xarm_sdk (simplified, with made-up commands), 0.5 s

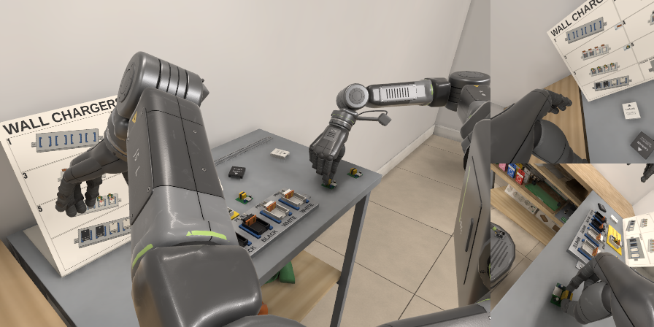R 370 -311 27, 0 0 -100, 27 96 0, 3, tips 15 33 125, 16 57 126, 6 44 66, -10 41 59, -21 40 53. L 568 238 208, 0 0 -100, -100 0 0, 96, tips 15 12 123, 21 -106 124, 4 -106 125, -13 -107 122, -28 -104 102. Base. Camera 232 551 525, 35 -80 -48, -91 -42 3
right.set_servo_cartesian([369.7, -311.1, 26.9, 179.9, -0.1, 164.3])
right.set_gripper_position(25)
right.move_thumb(14.9, 32.7, 124.8)
right.move_index(16.5, 57.0, 126.2)
right.move_middle(6.3, 44.1, 66.1)
right.move_ring(-9.7, 40.6, 58.8)
right.move_little(-21.2, 40.3, 52.9)
left.set_servo_cartesian([567.5, 237.7, 208.5, 179.8, 0.1, -90.0])
left.set_gripper_position(850)
left.move_thumb(15.1, 12.0, 123.1)
left.move_index(21.1, -105.7, 124.2)
left.move_middle(4.0, -106.2, 125.3)
left.move_ring(-12.5, -106.9, 121.5)
left.move_little(-28.1, -104.4, 102.2)
base.move(0.0, 0.0, 0.0)

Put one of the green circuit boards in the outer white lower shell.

right.set_servo_cartesian([401.8, -235.5, 73.8, 175.3, 2.6, 162.1])
right.set_gripper_position(0)
right.move_thumb(16.1, 42.1, 122.5)
right.move_index(17.8, 47.2, 123.1)
right.move_middle(6.3, 44.0, 65.3)
right.move_ring(-9.8, 41.1, 58.5)
right.move_little(-21.0, 40.9, 52.1)
left.set_servo_cartesian([567.4, 237.7, 208.5, 179.8, 0.0, -89.9])
